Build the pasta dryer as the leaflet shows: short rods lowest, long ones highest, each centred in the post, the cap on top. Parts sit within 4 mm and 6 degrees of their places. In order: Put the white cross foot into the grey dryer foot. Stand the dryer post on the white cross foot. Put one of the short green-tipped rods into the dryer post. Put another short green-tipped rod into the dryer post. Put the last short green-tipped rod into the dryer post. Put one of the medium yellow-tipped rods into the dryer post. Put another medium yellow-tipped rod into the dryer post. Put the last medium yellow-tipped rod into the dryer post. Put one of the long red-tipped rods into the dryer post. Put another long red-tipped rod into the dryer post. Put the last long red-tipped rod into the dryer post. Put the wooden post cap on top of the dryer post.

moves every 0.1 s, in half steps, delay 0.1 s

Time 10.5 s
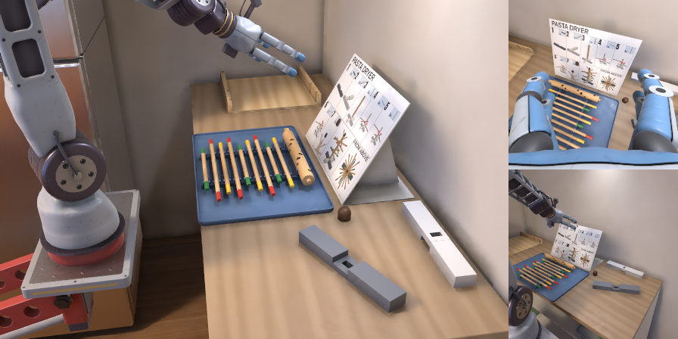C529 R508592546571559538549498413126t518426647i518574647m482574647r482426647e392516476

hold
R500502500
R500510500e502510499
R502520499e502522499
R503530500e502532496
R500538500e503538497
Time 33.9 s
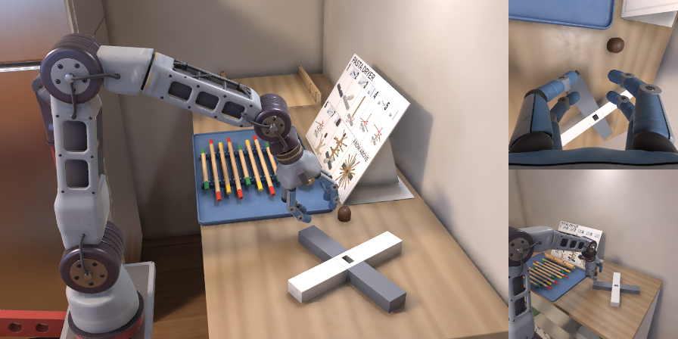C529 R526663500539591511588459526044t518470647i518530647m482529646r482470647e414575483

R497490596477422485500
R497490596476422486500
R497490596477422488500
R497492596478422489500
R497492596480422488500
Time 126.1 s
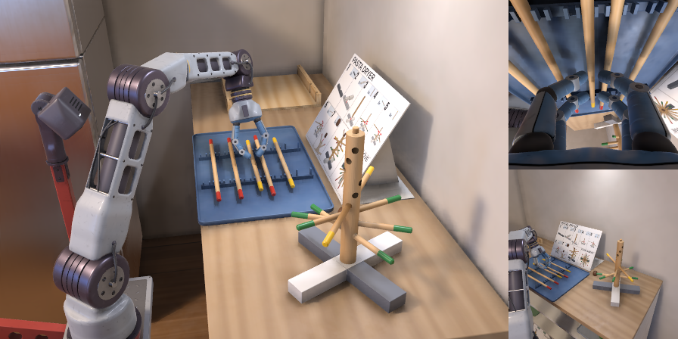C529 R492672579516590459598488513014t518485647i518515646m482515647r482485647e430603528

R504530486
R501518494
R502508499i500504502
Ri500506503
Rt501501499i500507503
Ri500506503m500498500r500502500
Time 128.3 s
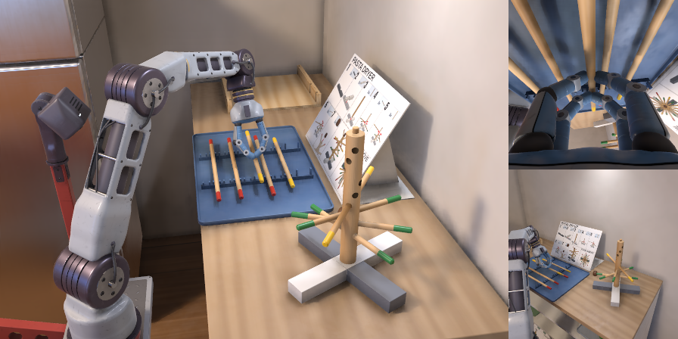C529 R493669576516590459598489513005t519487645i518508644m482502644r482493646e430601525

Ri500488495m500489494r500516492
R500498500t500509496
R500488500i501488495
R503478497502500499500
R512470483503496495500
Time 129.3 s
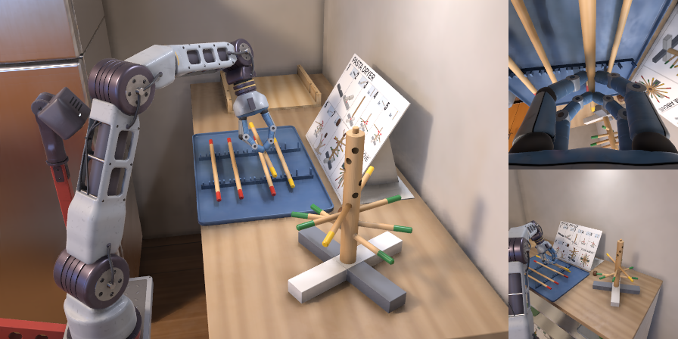C529 R500658564529590467595477521007t519486646i518509644m482504644r482493646e424594512

R551450408505490481500t500516493i501479489m500479488r500524486
R551450408504494483500t500519491i501476487m500476486r500527483
R551452408504500483500t500521489i501474484m500473483r500530480
R552454405502504483500t500523488i501471482m500471481r500533478
R552454405500508484500i501471482
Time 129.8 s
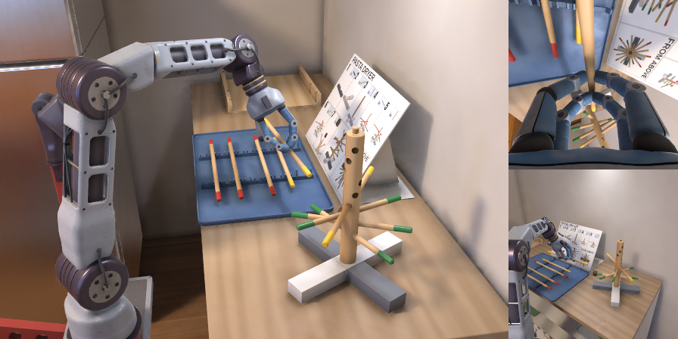C529 R514645540546585474588460526006t519486646i518508644m482503644r482494646e414589494

R550456407499510486500t499524487i501471482m500471480
R545460413497512487500i501471482
R539468421498512488500i501471482
R527482436499508493500t500523488i501471482
R516494453t501521490i501474485m500474484r500530481
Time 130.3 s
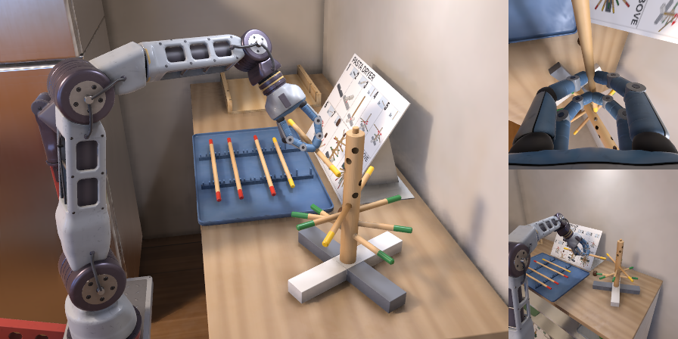C529 R527634515554579470584450519005t518487646i518508644m482503644r482494646e412588488

R508498475t501519491i502477487m500477486r500527483
R502500490t500512495i502485493m500485492r500519490
R500500497t500510496i502488495m500488494r500516492
Ri502488495
Ri502488495
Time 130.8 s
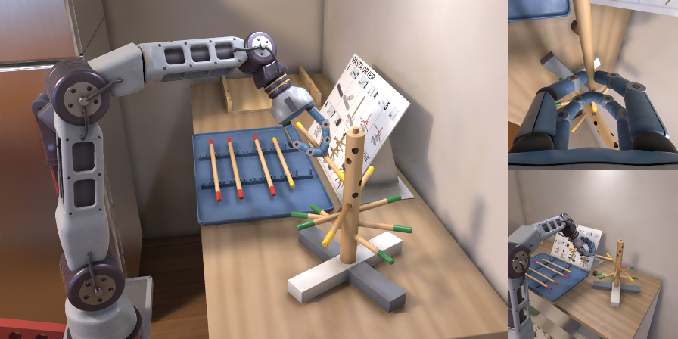C529 R529633508554578469584449518006t518486646i518508644m482504644r482494646e411588487

Ri502488495
Ri502488495
R501496494502502499500i502488494
R501494486505504496500i502487494
R502494480i502487494
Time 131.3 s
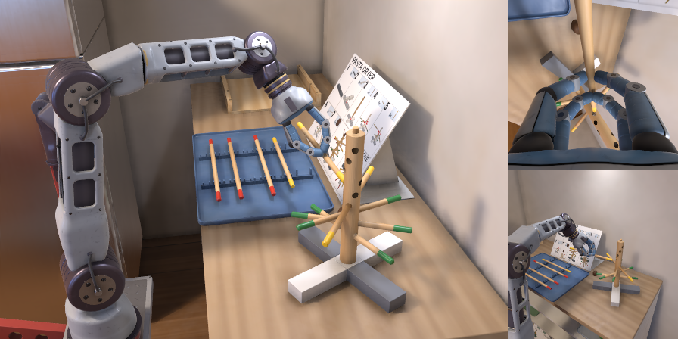C529 R529633508554578468584448517007t518486646i518508644m482504644r482494646e411588487

R503498479503500497500i502488495
R503500487502500499500i502488495
R501498494i502488495
Ri502487494
Ri502487494
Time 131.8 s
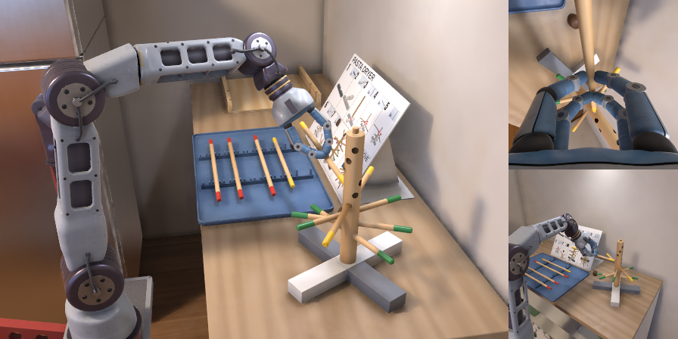C529 R530632504556577470583446515007t518486646i518508644m482504644r482494646e409587486

Ri502487494
R500502497i502487494
R501502492500498500500i502487494
R503500487i502487494
R503500485i502487494
R503500485i502487494
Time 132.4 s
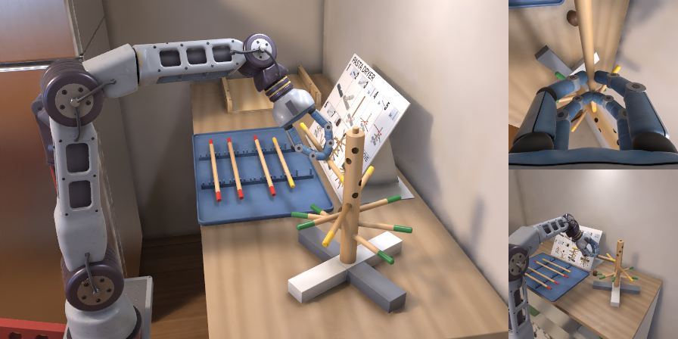C529 R530632502556577470583446516007t518486646i518508644m482504644r482494646e409587485

R503500487i502487494
R502500493i502487494
Ri503487494
Ri503487494
Ri503487494
R500500497t500510496i503489495m500489495r500514493
R503500485t500508497i503492497m500491497r500512495
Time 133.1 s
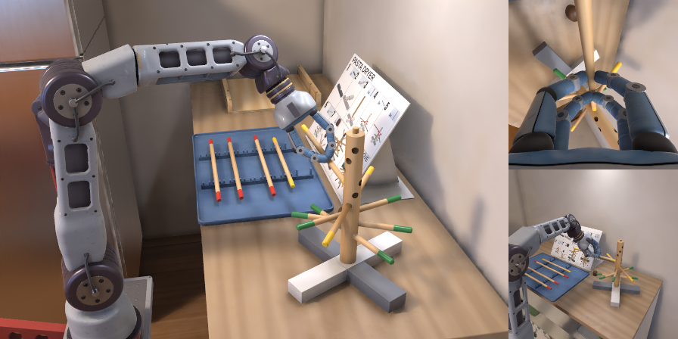C529 R531632500556577470583446515007t518486646i518508644m482504644r482494646e408587485

R507500471t500506498i503494498m500493498r500510496
R510502453t500505498i503495498m500494498r500508496
R513502437i503496498m500495498r500507496
R515500430t500504498i503496499m500496498r500507497
R516502432500498500500t500504499i503497499r500506498
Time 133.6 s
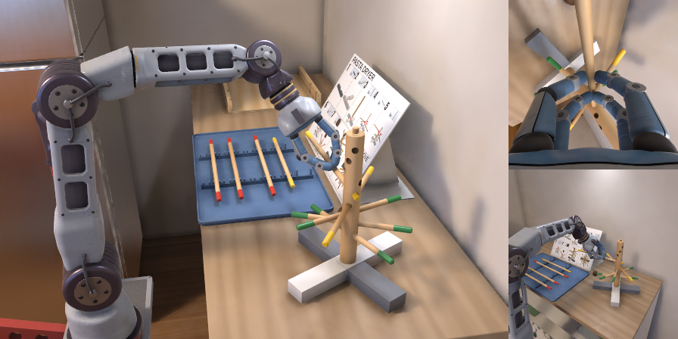C529 R533632490556577470583446515008t518485646i518509645m482505645r482493646e408587484

R514502444t500503499i503497499m500497499
R509502461i503496499
R503500482i503497499
R501500494i503497499r500505498
Ri503496499r500506498
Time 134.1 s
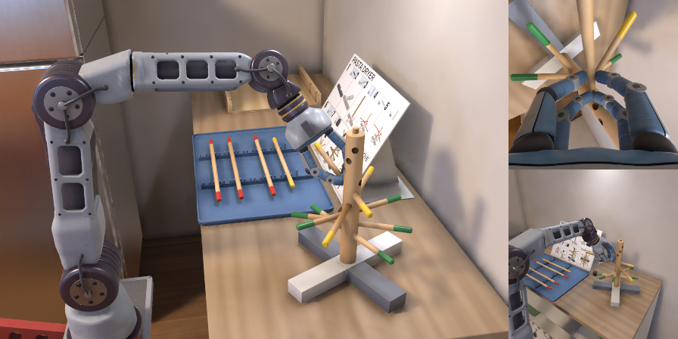C529 R536633478556578471583446516009t518485647i518510645m482506646r482493647e408587482

Ri502496499
Ri502497499m500497499r500504498
R500500503t500501500i501499500m500499500r500501500
Rt500499500i500501500m500501500r500499500
hold
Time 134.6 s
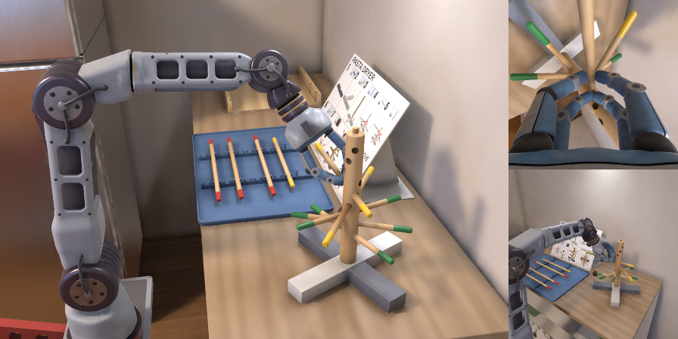C529 R536633478556577471583446516009t518485647i518510646m482506646r482493647e408587482

R500500503t500499500i500501500m500501500r500499500
R497502513t500499500i500501500m500501500
R492502528t500496500i500506500m500508500r500493499
R485506551t500496500m500510501r500490500
R480508566t500498500i500506501m500510501r500491500
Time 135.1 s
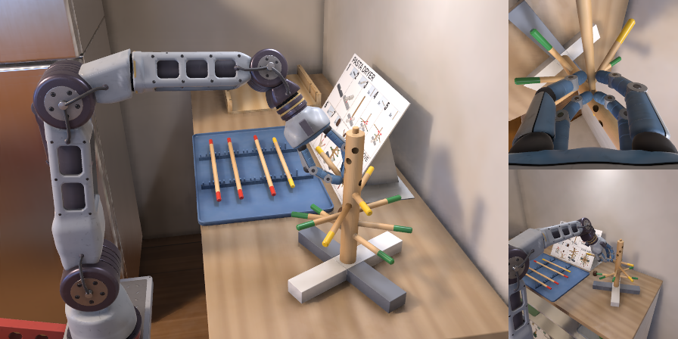C529 R535633481556577471583446516013t518483647i518512646m482508646r482491647e407587483

R483506558r500495500
R488502539t500502500m500503500
R495502519
Rt500501500
hold
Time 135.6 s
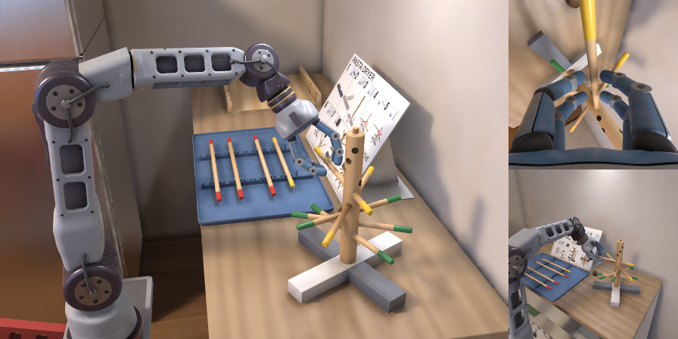C529 R531634493556577471583446516020t518482647i518518647m482518647r482482647e407587483

R500500500
Rt500502500i500498500m500498500r500502500
R503502500t500505500i500495500m500495500r500505500
R504504499t500505500r500505500
Rt500505500i500495500m500495500r500505500
Rt500502499i500498499m500498499r500502499
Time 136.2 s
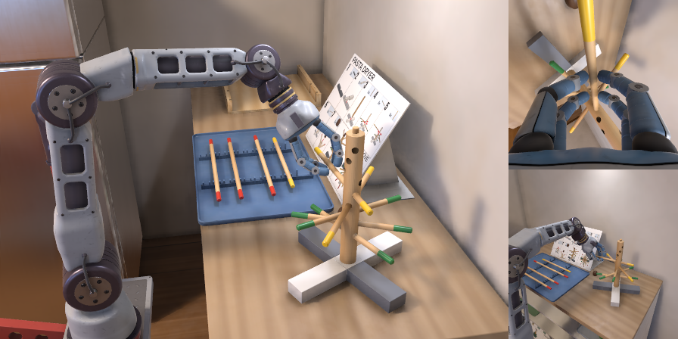C529 R532635493556577471583446516011t518487647i518514647m482514647r482486647e407587484

Rt500505498i500493497m500494497r500507497
R500498497t500508496i500488495m500490495r500511495
R501492486t500509496i500487494m500488495r500512495
R504486471i500488495
R510490450i500488495m500493498
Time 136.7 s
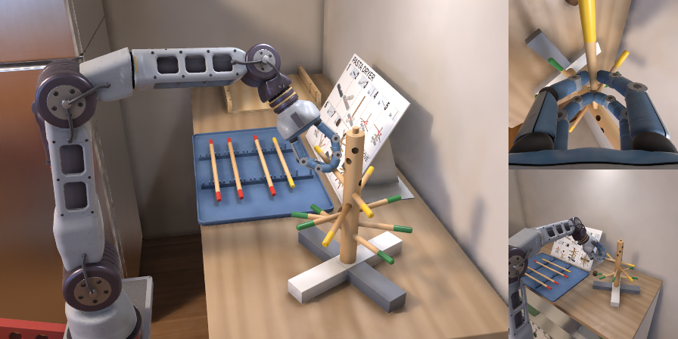C529 R532634491556577471583446516007t518489646i518512646m482506643r482494644e407587483

R514498439m500494498
R512500443
R510500458
R505500478
hold
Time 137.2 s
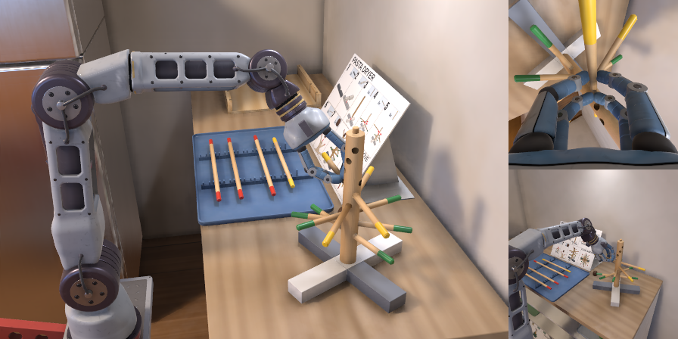C529 R535633478556578471583446516007t518489646i518512646m482506644r482494644e407587482

R500500500
hold
Rt500506498i500491497m500495498r500505498
Rt500502499i500497499m500498499r500502499
Rt500499500i500501500m500501500r500499500
R500498500
Rt500499500i500501500m500501500r500499500
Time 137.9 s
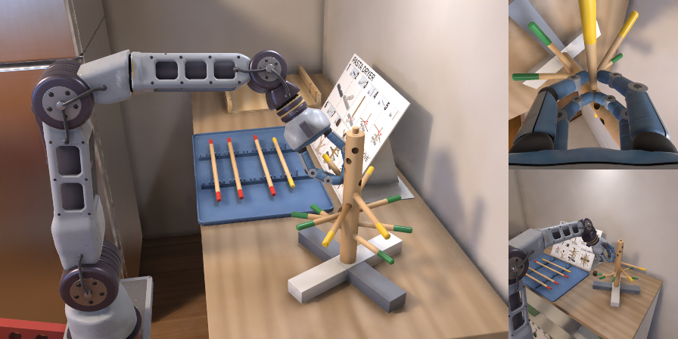C529 R535633478556577471583446516010t518487646i518513646m482507644r482493644e407587482

Rt500499500m500501500r500499500
Rt500497500i500503500m500503500r500497500
Rt500497500m500504500r500497500
Ri500503500m500505501r500495501
R498498501t500501500i500499500m500503501r500497501
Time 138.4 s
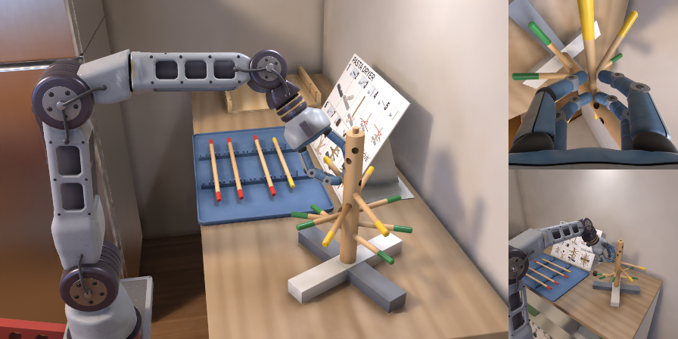C529 R535633478556577471583446516016t518484646i518516646m482510644r482490644e407587482

R495488504i500499500m500503502r500497502
R492476509501498502500r500498501
R485466520500490503500r500498501
R484462531495478504500m500501501
R483470542495464507500
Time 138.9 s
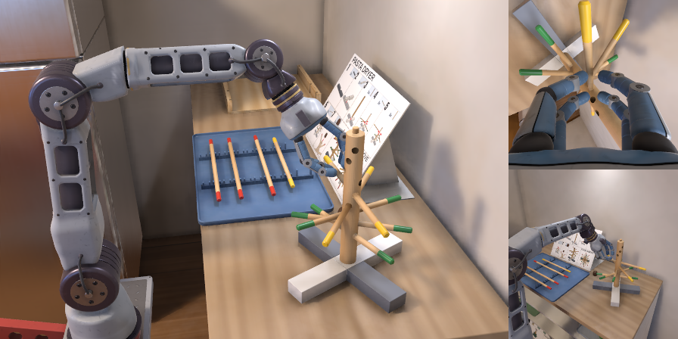C529 R533627481556578473583448521014t518485646i518515646m482514646r482486646e406587482

R485482554492450509500
R484492565488436510500r500499501
R484498575485426510500
R487502578484422508500
R488508580482422507500
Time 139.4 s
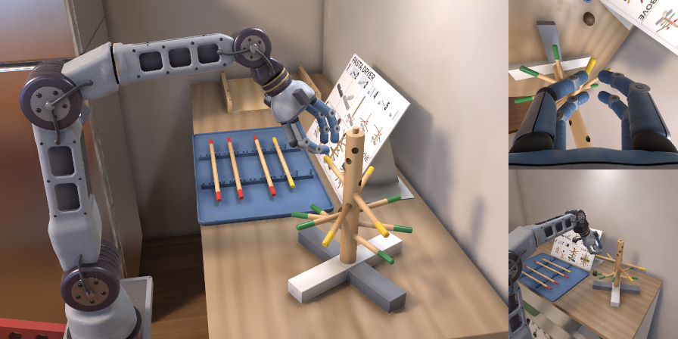C529 R529624499558582497562459567014t518486646i518515646m482515647r482485647e402587482

R489516581479420507500
R488522583478420505500
R488530583478422502500
R488536585480422501500
R489544587482420500500
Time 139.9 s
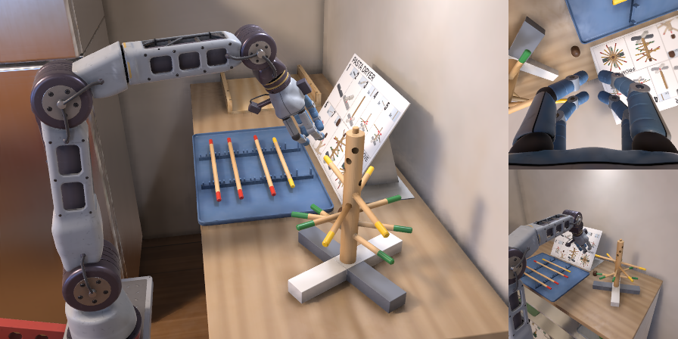C529 R525630522547586519499478598014t518486646i518515646m482515647r482485647e405587483

R487550588483420498500
R486558587485420497500
R485560582487420497500
R486558574492418499500
R485556567496418501500
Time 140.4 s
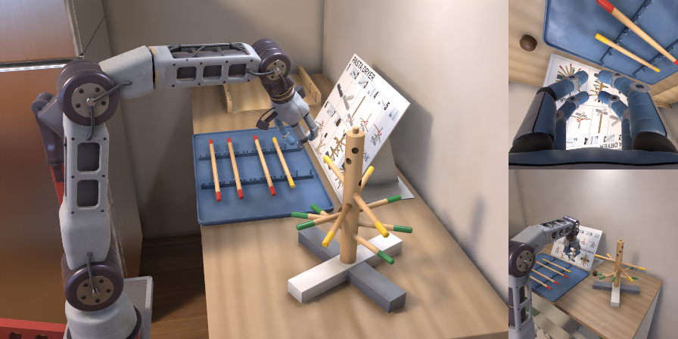C529 R521644545527590535432492573014t518486646i518515646m482515647r482485647e415588488

R487552560500418503500
R488550554503420503500
R488548549502426506500
R489542546502434506500
R490538545502450506500
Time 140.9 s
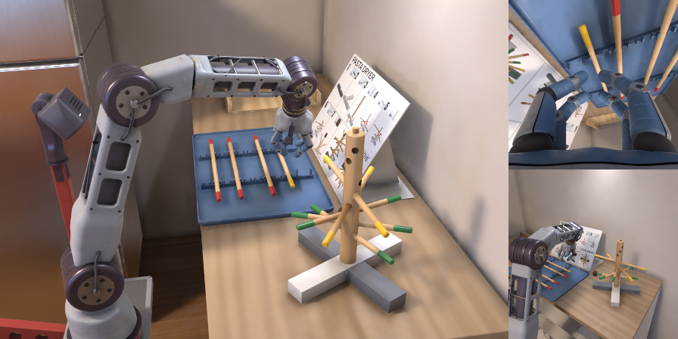C529 R517658561494590543401489509014t518486646i518515646m482515647r482485647e432593496

R492534540501466504500
R495526535500482503500
R496518527
R497508513500498500500
hold
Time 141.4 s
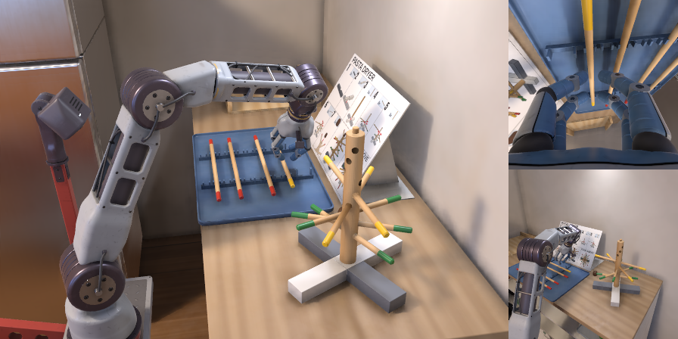C529 R515665570482590541402487487014t518486646i518515646m482515647r482485647e442598503

R500500500
hold
R500500503
R499504514
R494510531
R491516552498500501500
R491522564
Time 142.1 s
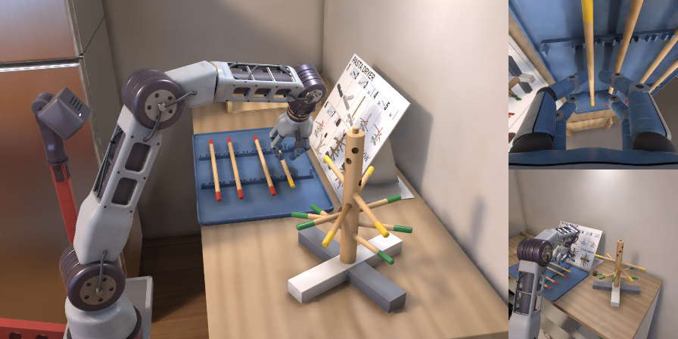C529 R514666573482590541402487486014t518486646i518515646m482515647r482485647e443599504

R493528560
R493530545
R496532527
R497528513
R500518503
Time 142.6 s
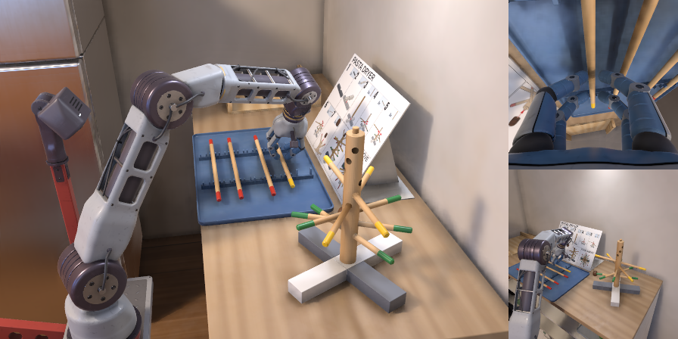C529 R512673587482590540402486486014t518486646i518515646m482515647r482485647e446602511

hold
hold
Ri500501501m500499500r500501500
R500500500498500501500t500503501i500497501m500496500r500505500
R502502499t500504501i500496501m500495500r500506500
Rt500505500i500494500m500494500r500506500
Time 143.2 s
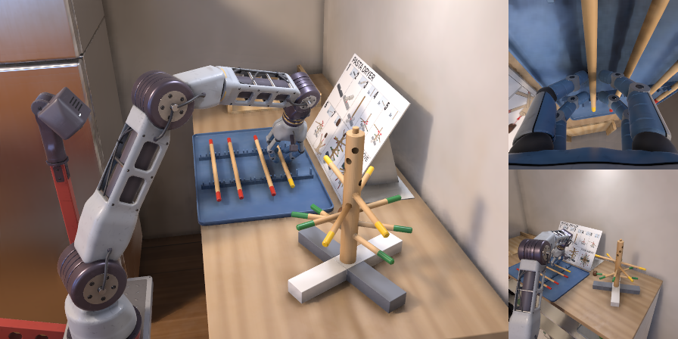C529 R512676587481590540402486486014t518486646i518515647m482514647r482486647e446603512

Rt500501500i500498500m500494500r500506500
Ri500499499m500494500r500506500
Rt500505498i500493497m500496498r500504498
Rt500512495i500484493m500488493r500512493
Rt500518492i500476488m500480488r500520488
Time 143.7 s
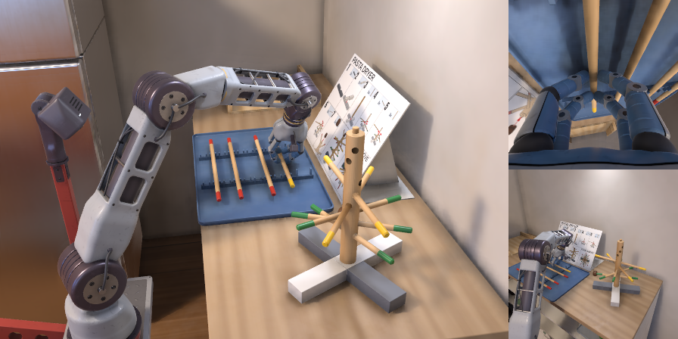C529 R512676587481590540402485486009t518488647i518513647m482507647r482493647e446603512

Rt500519491i500473486m500478487r500522487
hold
R500494500
R500466500
R500440500
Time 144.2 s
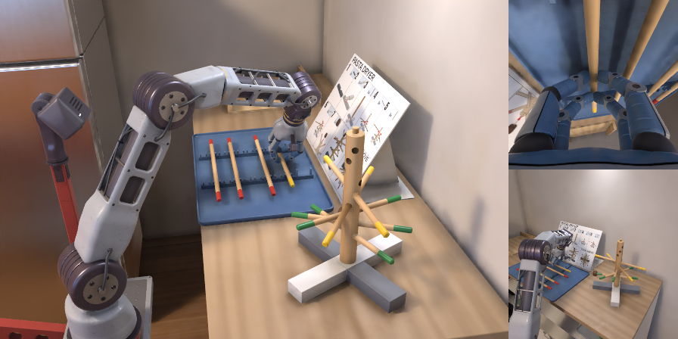C529 R512675587481590540402485486006t518490647i518512647m482505645r482495645e446603512

R499454498
R498484501
hold
R500500500
hold
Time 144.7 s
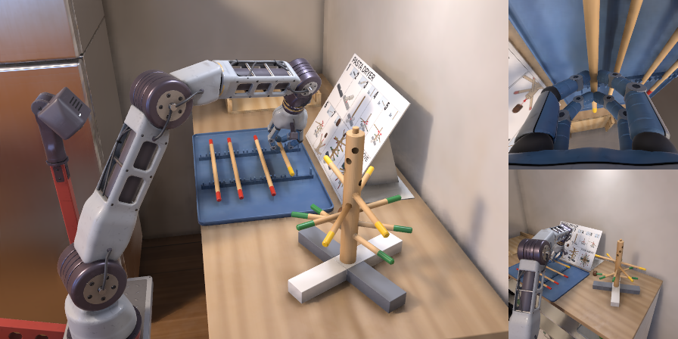C529 R512667587481590540402486487006t518490647i518512647m482505645r482495645e445602511

R500490497500502500500
R499476496502504499500
R496464483500516497500
R493460467499530496500
R489454446499544493500
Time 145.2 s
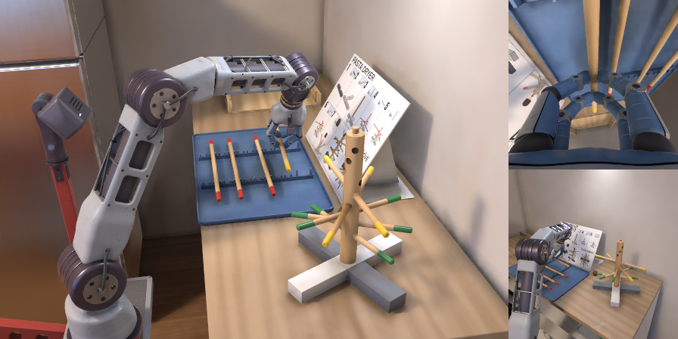C529 R512662584486590541401487495006t518490647i518512647m482505645r482495645e443600509

R485452432498556491500
R482448422498564491500
R483448413496570493500
R480446407496572495500
R479446403499572498500
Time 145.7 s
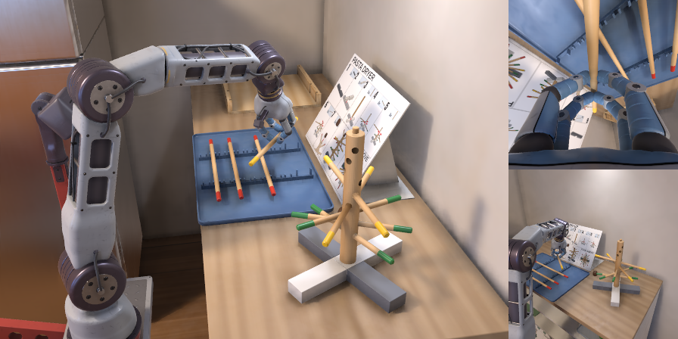C529 R508648564516591539414494550006t518490647i518512647m482505645r482495645e420589493

R480444400503572503500
R480444400504570505500
R478446399507568505500
R479446396511568504500
R479448396513568503500
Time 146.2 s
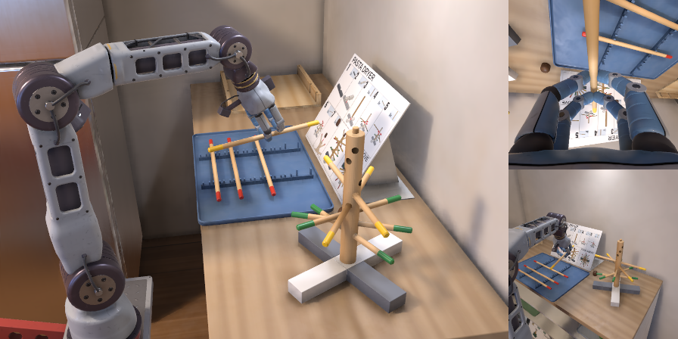C529 R503634536536590526462488592006t518490647i518512647m482505645r482495645e398587481

R478452399514568501500
R480460397516570500500
R484470399517570499500
R492488405517568499500
R501506413517564502500
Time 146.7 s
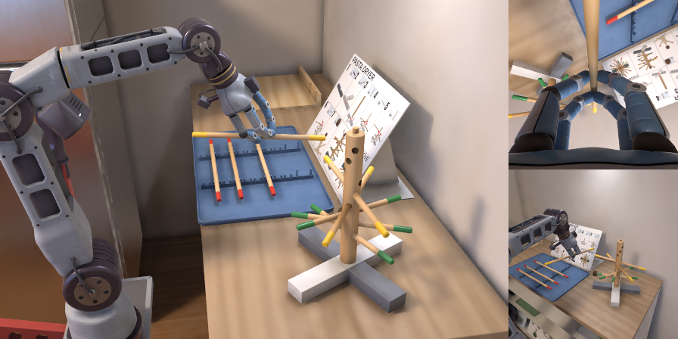C529 R498623508549586512524473593006t518490647i518512647m482505645r482495645e380589475

R514518426514552501500
R523518440510540500500
R528514456506524501500
R529506469
R520502483
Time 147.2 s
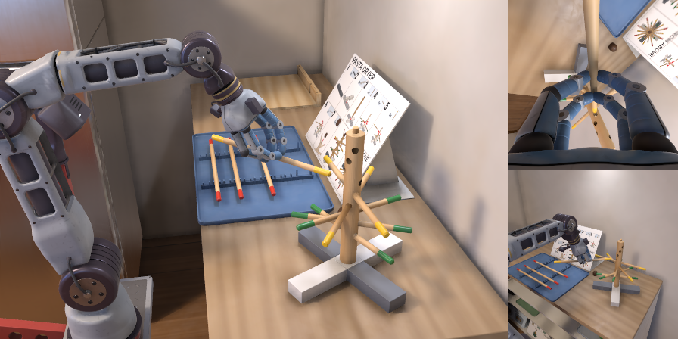C529 R503627491551586503556464574006t518490647i518512647m482505645r482495645e378589478

R508500494
hold
hold
Rt500518491i500474488
hold
R503500500
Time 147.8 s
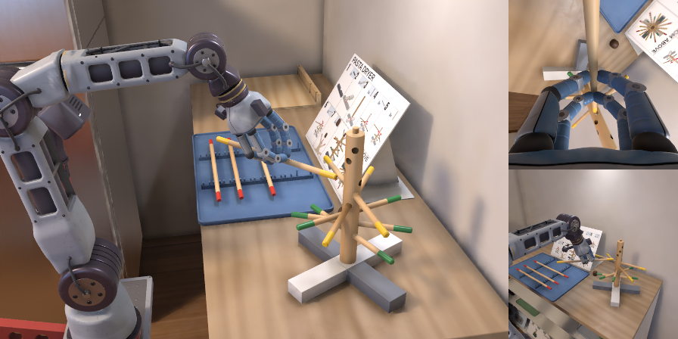C529 R505627490551586503556464575006t518490647i518512647m482505645r482495645e380589479

R512498498498502501500
R517498496497502503500
R513500497
hold
hold
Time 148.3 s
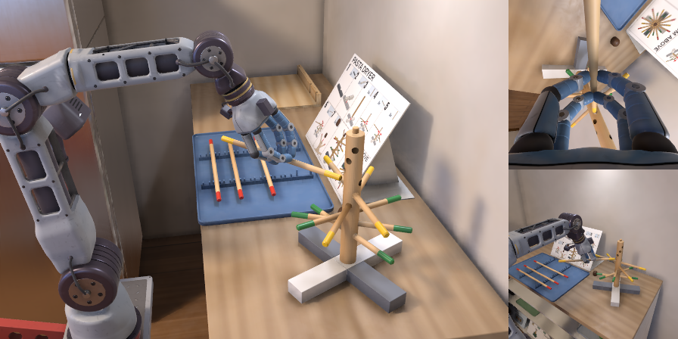C529 R507626489550587501557466575006t518490647i518512647m482505645r482495645e384588480

R504498499499498498500
R507498496
R512500493
R514500491
R514500491
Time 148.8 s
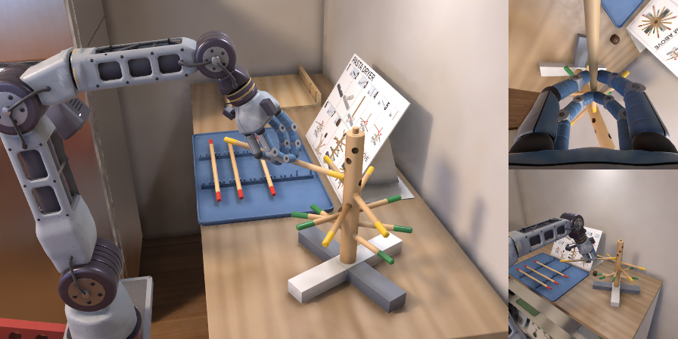C529 R509626488551586501556466575006t518490647i518512647m482505645r482495645e385588480

R511500491
hold
R502500499
hold
hold
R511500491t500516492i500478489m500482491r500518490
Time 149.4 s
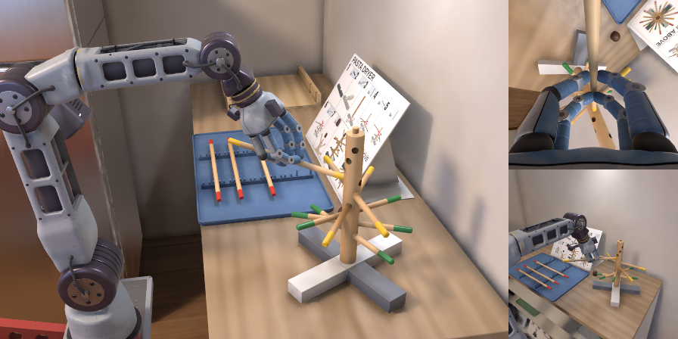C529 R511626487551586501556466575006t518490647i518512647m482505645r482495645e387588480

R526502481t500514493i500480491m500485492r500516492
R540502470500500497500t500513494i500482492m500487493r500514493
R551502461t500512494i500483493m500488494r500513494
R556502458t500511495i500484494m500489495r500512495
R555502460i500485494r500511495
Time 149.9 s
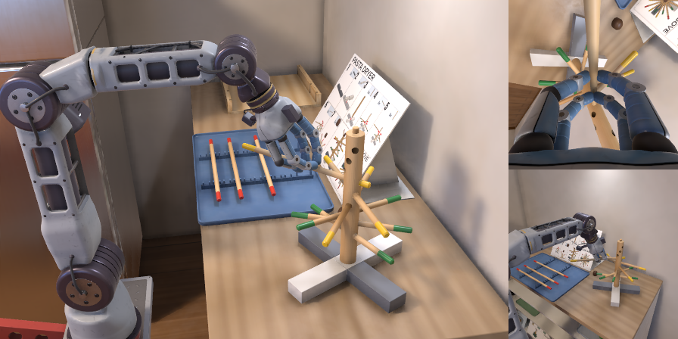C529 R521627479552586501556465575006t518490647i518512647m482506645r482495645e394587481

R544502466t500510495m500490495
R532502476i500485494r500510495
R517500489i500486494m500490496
R505500496t500510496
hold
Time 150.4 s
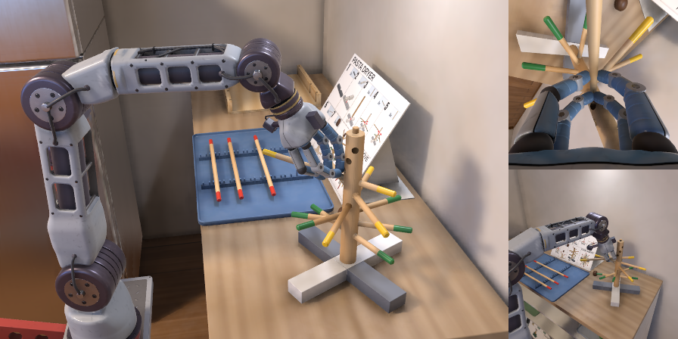C529 R529627473552586501556465575007t518490647i518512648m482506646r482495646e405587481

hold
R498500501t500507497i500490496m500493497r500507497
Rt500503499i500496499m500497499r500503499
Rt500499500i500501500m500501500r500499500
R497500503
R488500507i500501500m500501500r500499500
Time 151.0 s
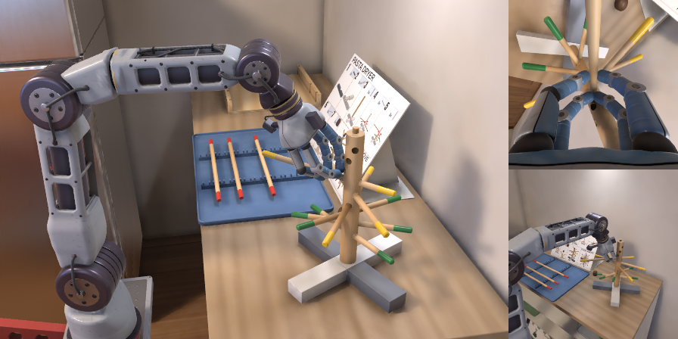C529 R529627473552586501556465575009t518489647i518513648m482507646r482494646e404587481

R477502516t500499500m500501500
R460504530t500497500i500503500m500503500r500497500
R448504541t500493499i500506499m500508500r500491500
R451504535i500505499m500509500r500490500
R468504524t500497499i500502499
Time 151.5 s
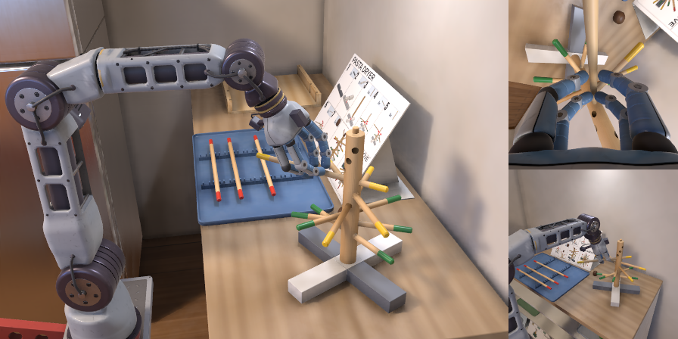C529 R521628479552585501556465575015t518485647i518516648m482510646r482490646e396587481

R485502513
R495500504t500501500
hold
hold
R488500510i500498500m500499501r500501501
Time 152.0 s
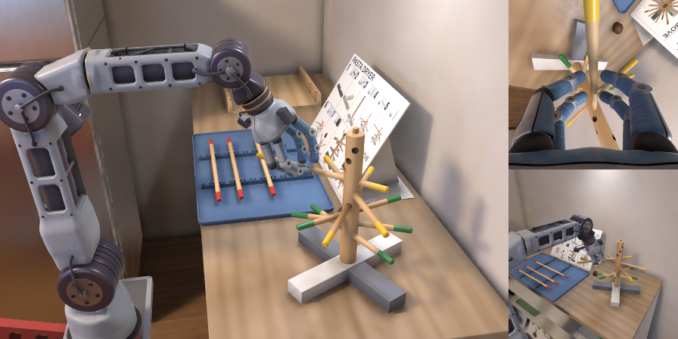C529 R517628482552586501556465575021t518482646i518518647m482517646r482483646e391587481

R478500518t500504501i500494500m500496501r500504501
R483500514m500496500r500504500
R494500505501500502500t500505500i500494500m500494500r500506500
Ri500498499m500497499r500503499
Rt500505498i500494498m500493498r500507498
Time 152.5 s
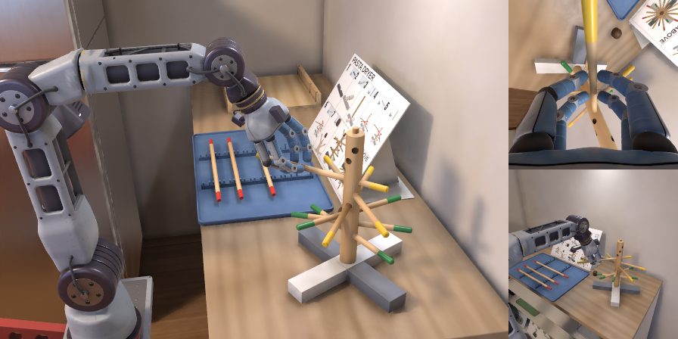C529 R513628485552586501556465575011t518486647i518513647m482514647r482486647e388587481

Rt500508497i500489496m500490496r500510496
Rt500509496i500486494m500487494r500513494
R509494495m500491496r500509496
R518488488t500509497m500492497r500508497
R532490476
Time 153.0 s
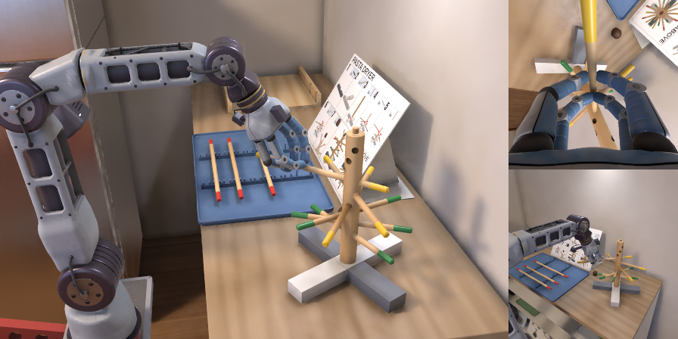C529 R514628484551586501556465575007t518488646i518511646m482506644r482494644e389587481

R544494466
R551500461t500509496
R549502462
R540502470
R527500480
